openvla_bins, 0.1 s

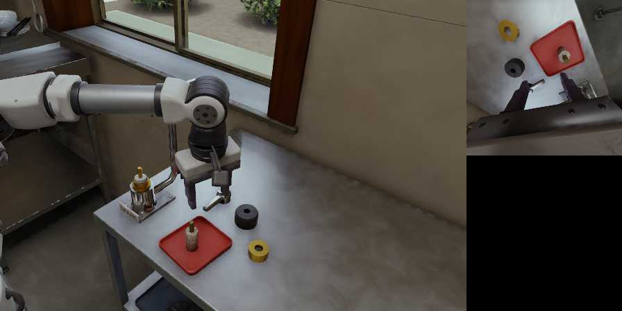R -49 80 708, -4 74 67, -87 30 -38, 62. Base. Camera 584, 5 -82 -57

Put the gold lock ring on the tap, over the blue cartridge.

143 138 126 125 113 117 144 128 128 128
